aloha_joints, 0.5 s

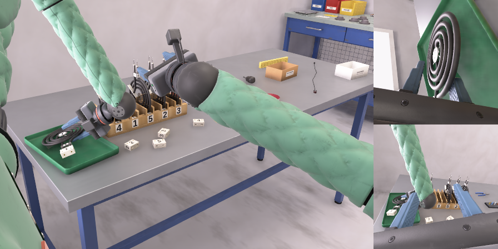R joints 84 11 -79 121 -145 25 -150, 491 376 349, 2 100 -7, 92 1 40, 62. L joints -25 129 -25 123 93 -86 84, 344 717 50, -68 51 -52, 42 -31 -85, 40. Torso joints 617. Camera 139 -377 590, 46 78 -43, 87 -50 2
[-0.438, 2.257, -0.434, 2.138, 1.623, -1.500, 1.472, 0.36, 1.473, 0.195, -1.380, 2.114, -2.528, 0.441, -2.624, 0.57, 0.617]

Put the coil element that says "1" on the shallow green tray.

[-0.381, 2.220, -0.414, 2.142, 1.635, -1.437, 1.462, 0.36, 1.473, 0.195, -1.380, 2.113, -2.528, 0.441, -2.624, 0.57, 0.617]
